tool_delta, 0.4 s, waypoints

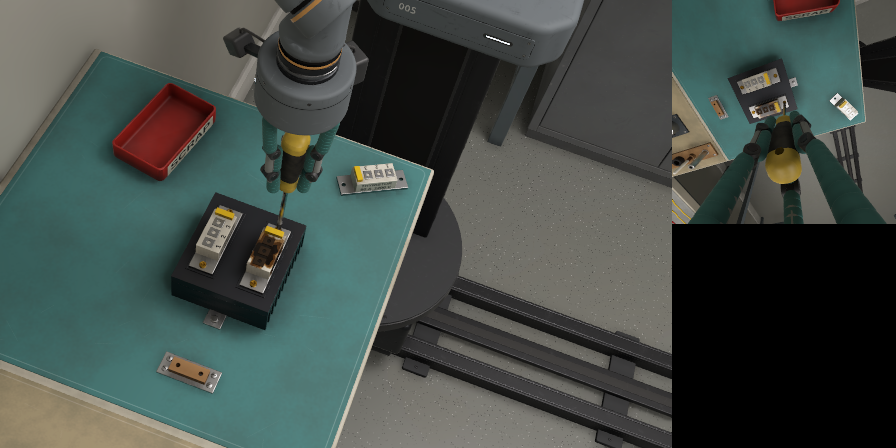R 65 877 642, 0 100 1, -9 -1 100, 28. Base. Camera 1915, 11 83 55, 99 -14 0

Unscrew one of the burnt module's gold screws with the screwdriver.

R503500498500499589491 B500500500
